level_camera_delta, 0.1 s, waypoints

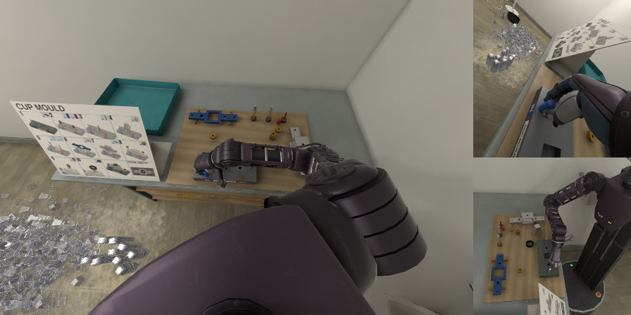R -118 558 233, -3 100 2, -97 -3 24, 9, tips 11 27 104, 21 49 105, 7 49 104, -9 36 47, -19 35 43. Base. Head -28 62. Camera 622, 0 88 47, 100 0 0

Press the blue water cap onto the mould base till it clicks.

R502512498499500497491t505528487i496486495m498488495r500499501l500500500 B500501501 E504500
